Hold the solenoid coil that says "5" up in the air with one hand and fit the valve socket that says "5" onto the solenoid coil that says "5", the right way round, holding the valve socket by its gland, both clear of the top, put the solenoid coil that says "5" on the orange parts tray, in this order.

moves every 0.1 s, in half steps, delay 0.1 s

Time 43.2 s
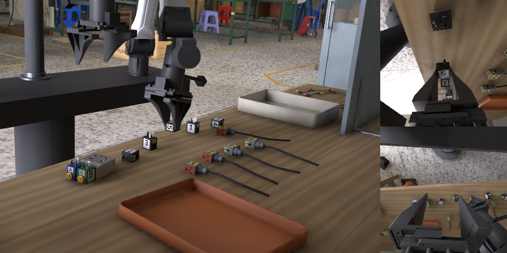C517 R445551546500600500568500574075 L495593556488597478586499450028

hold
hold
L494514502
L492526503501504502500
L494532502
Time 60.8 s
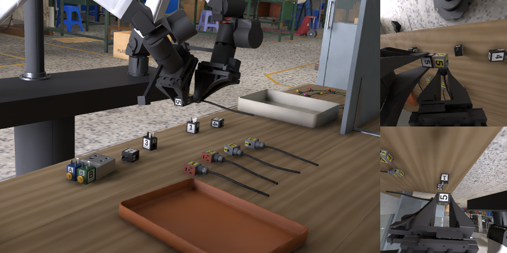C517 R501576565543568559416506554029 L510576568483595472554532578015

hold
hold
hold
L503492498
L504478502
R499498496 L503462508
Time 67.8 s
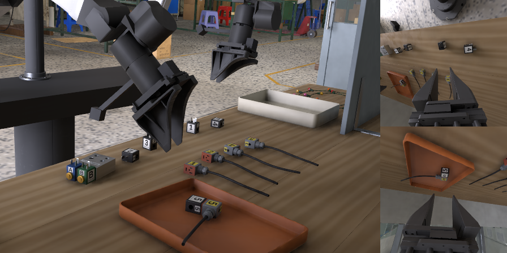C517 R499572461564572472536503593043 L522565582484595473553532578028

hold
hold
hold
hold
hold
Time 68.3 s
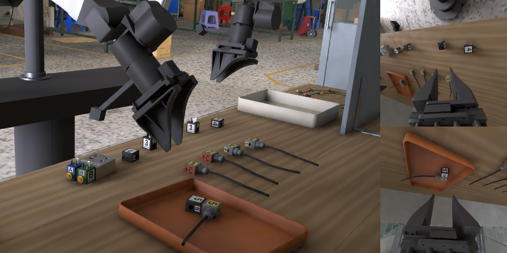C517 R499572461564572472536503593043 L522565582484595473553532578028

done
